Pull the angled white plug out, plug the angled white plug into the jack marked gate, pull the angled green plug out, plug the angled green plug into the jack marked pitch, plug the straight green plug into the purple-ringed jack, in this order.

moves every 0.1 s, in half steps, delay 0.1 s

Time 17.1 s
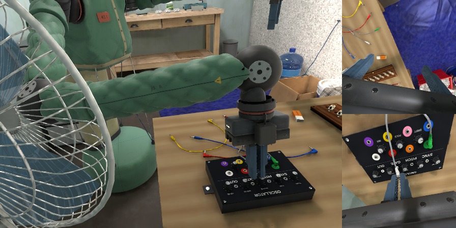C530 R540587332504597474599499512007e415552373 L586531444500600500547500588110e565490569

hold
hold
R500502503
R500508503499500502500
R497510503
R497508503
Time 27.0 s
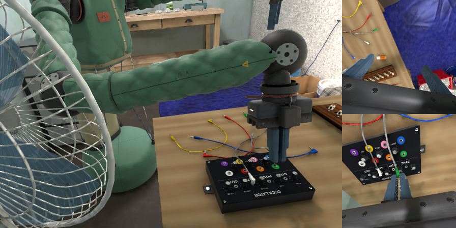C530 R552582336503597474599500512006e428550377 L585531444500600500547500588110e565490569

R486514485
R495518496
R499512502
hold
hold
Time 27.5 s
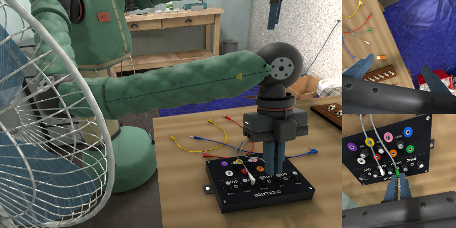C530 R550586333503597474599500512006e425551376 L586531444500600500547500588110e565490569

L499496504
hold
R497500503
R497504503
R497506503
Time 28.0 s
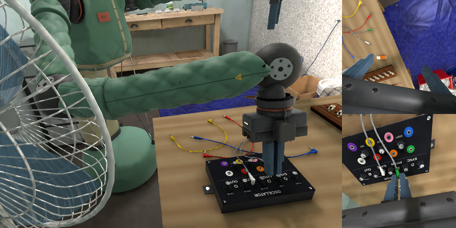C530 R549587333503597474599500512006e425551376 L586531445500600500547500588110e565490569

R499506502
R499506502
R497506503
R497508503
R497510503
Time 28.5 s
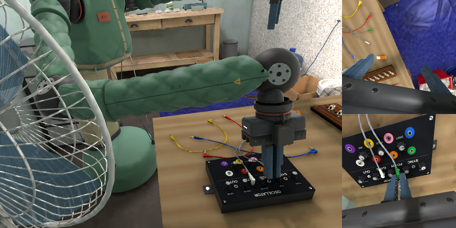C530 R549589333504596474599499512006e424552377 L586531445500600500547500588110e565490569

L499498502
hold
R499496502
R499492502
hold
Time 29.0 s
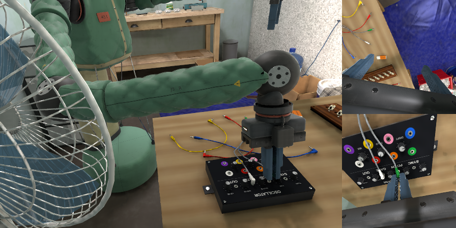C530 R549590333503597474599500512006e424553377 L586531444500600500547500588110e565490569

hold
hold
R497492503500500500510
R497494503500500500507
hold
hold
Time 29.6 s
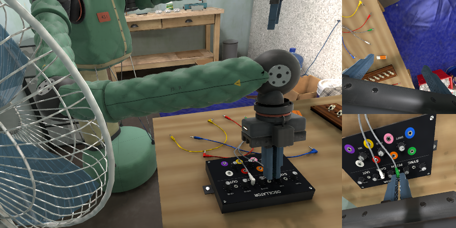C530 R549589333504597475599499512006e424553377 L586531444500600500547500588110e565490569

hold
hold
R502490501
R501482498
R500480497
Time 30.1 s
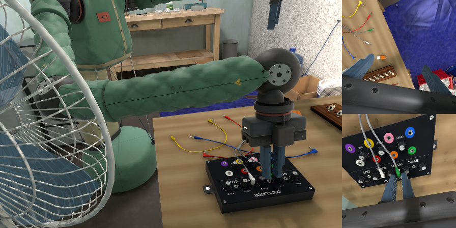C530 R549588333504597475599500512013e425553377 L586531444500600500547500588110e565490569

hold
hold
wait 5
R499498502500500500486
hold
R499496504
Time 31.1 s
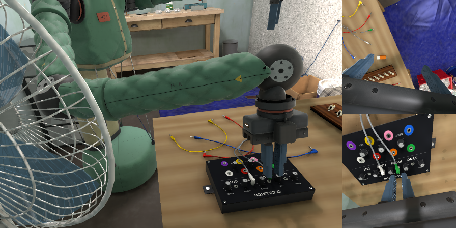C530 R549587332503597475599500512013e425552376 L586531444500600500547500588110e565490569

hold
R499498502
R499506502
R499508502
R500506503
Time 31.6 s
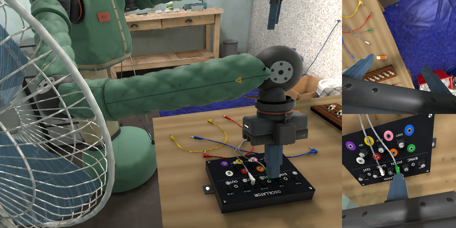C530 R549588332503597475599500512000e425552377 L586531444500600500547500588110e565490569

R499506502
R499508502
R499510502
R499514502
R499516502
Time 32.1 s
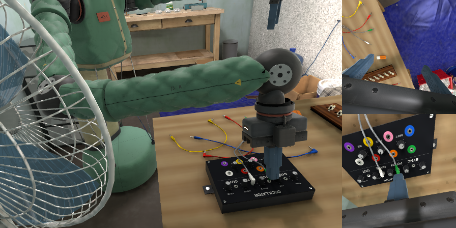C530 R549589332504597475599500512000e425553377 L586531445500600500547500588110e565490569

R499516502
R499514502
R499516502
Re512502508
hold
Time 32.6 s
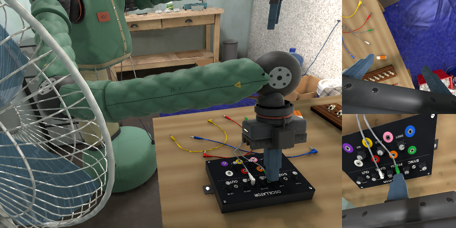C530 R549590332504597475599500512000e425553377 L586531445500600500547500588110e565490569

R499510502
R499496502
R499484502
R497472503
R498470506
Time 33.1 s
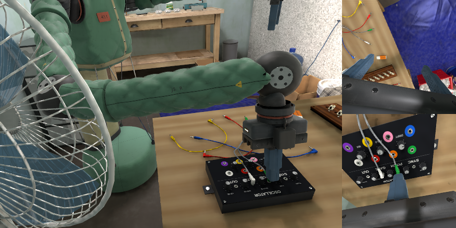C530 R549590332503597475599500512000e425552377 L586532444500600500547500588110e565490569

R499480504498500499500
hold
hold
hold
hold
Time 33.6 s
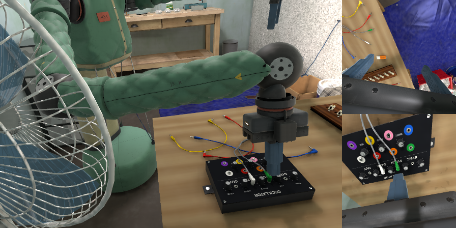C530 R549586332504597474599500512000e425551376 L586531445500600500547500588110e565490569

R498478509503500500522
R500462521507500501500
R506466558521502503500
R513482595536502504500
R518492618546502505500e552518531
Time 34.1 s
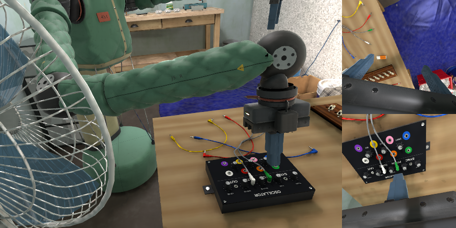C530 R550581337503598481599499512000e427550377 L586531445500600500547500588110e565490570

R518496621547504506500e551518533
R518500623549504505500e542508525
R517502628550504506500e532492515
R515504624550504506500e526488509
R517508622549504505500e530508520
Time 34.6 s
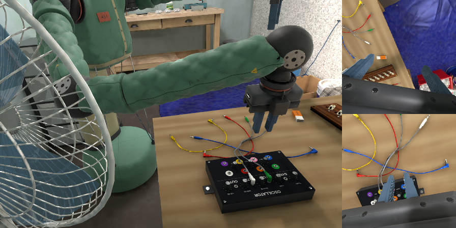C530 R555582369499597524600499509022e434553381 L586531444500600500547500588110e565490569

R518512621550504503500e529520525
R518514618548504502500e531532532
R515518608544504504500e531546540
R513520593539504504500e530550544
R509528560526502501500
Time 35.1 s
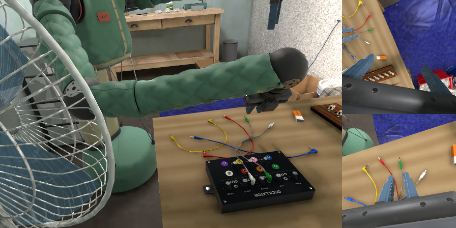C530 R560585399497579562600500505022e437559386 L586531444500600500547500588110e565490569

R505526525511502499500
R499518510
hold
R499498502
hold
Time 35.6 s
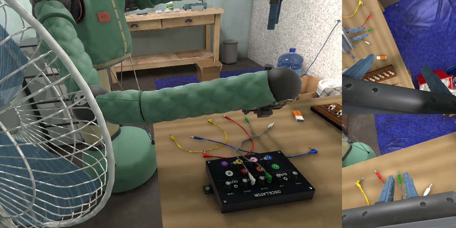C530 R561591407498571571600500504022e438565390 L586531444500600500547500588110e565490569

hold
hold
R495508509500500500494
R493520518
R493528518
R495524512
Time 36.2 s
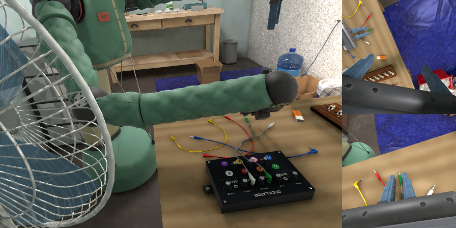C530 R561595409497570571600500504016e437567390 L586531444500600500547500588110e565490569

R496518507500502500500
R499514504
R499510502
R499506502
hold
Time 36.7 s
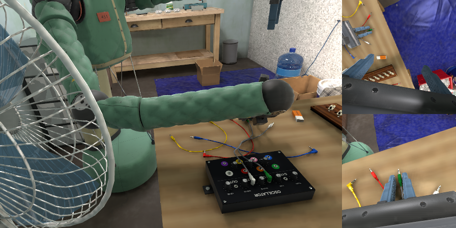C530 R560600410498570571600500503016e436569391 L586531444500600500547500588110e565490569

hold
hold
R499496502498500499484
hold
hold
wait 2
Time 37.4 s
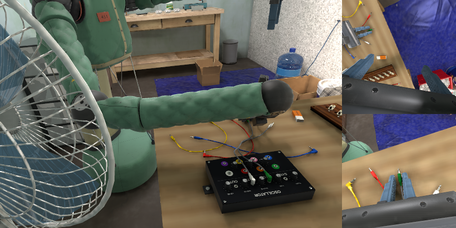C530 R560600410498571571600499503016e436570391 L586531444500600500547500588110e565490569

hold
hold
hold
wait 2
R499478504
R497458500497500500500
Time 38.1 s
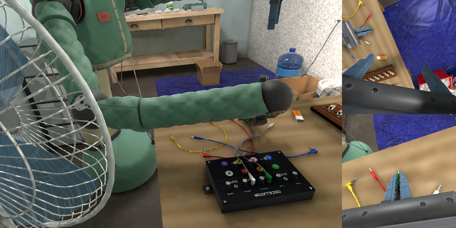C530 R560600410498571571600500503007e436570391 L586531444500600500547500588110e565490569

R489446485487498500500
R479448469474496499500
R471456451463496497500
R464466440454496495500e479448461
R461476435449494495500
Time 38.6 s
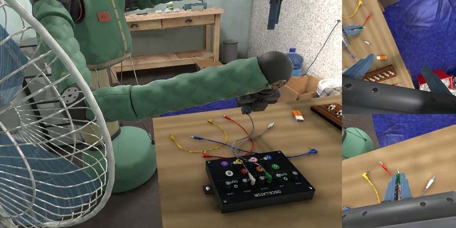C530 R555588402498584554600499505007e433562385 L586531444500600500547500588110e565490569

R462474431446494496500
R462478433449494495500
R461480432449494495500
R462482433450494494500
R464484435450494494500
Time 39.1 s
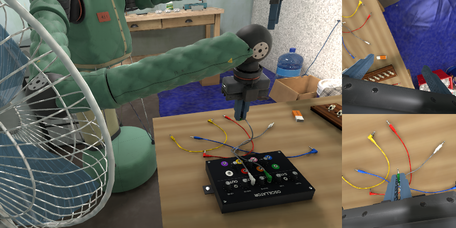C530 R545583383500600509599499512007e421550374 L586531444500600500547500588110e565490569

R462486433448494493500
R462486433447494491500e460474479
R462488433448496493500e460476482
R462490433448496493500e461484485
R464492435450494491500e458490488
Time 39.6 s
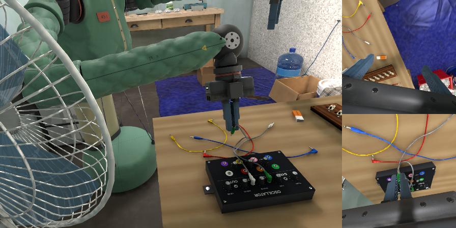C530 R535581365507592462599499517007e408542367 L586531444500600500547500588110e565490569

R465496436450494491500e457494489
R472504450460496492500
R479518466471496494500
R490522487486498498500
R497524497494500500500
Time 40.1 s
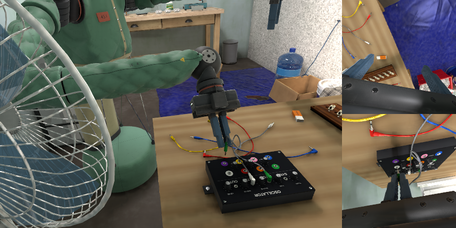C530 R528583351515573433598500522007e396540364 L586531444500600500547500588110e565490569

R500512503
hold
hold
R499496502
hold
R499500502
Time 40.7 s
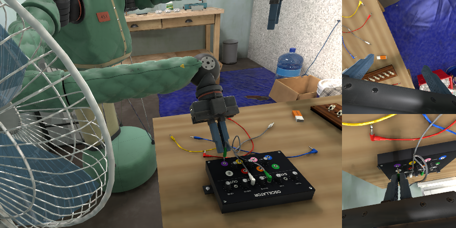C530 R528586351515572432598500521007e395541365 L586531444500600500547500588110e565490569

R499504502501500498500
R499506502
R499506502
R499506502
R497506503
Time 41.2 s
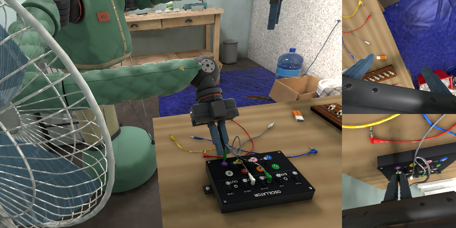C530 R528588351515572433598499522007e395542365 L586531444500600500547500588110e565490569

hold
hold
hold
R499504502
R499506502
R497508503
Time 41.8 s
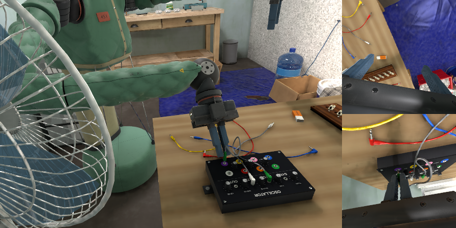C530 R528589351516572432598499522007e395542365 L586531445500600500547500588110e565490569

R497506503
R497510503
R499512502
R499514502
R499514502
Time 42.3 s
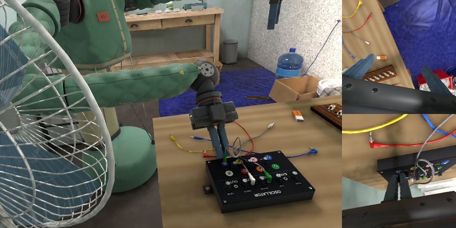C530 R528590351516571432598499521007e395543365 L586531445500600500547500588110e565490569

R499516502
R499512502
R499516502
R499518502
hold
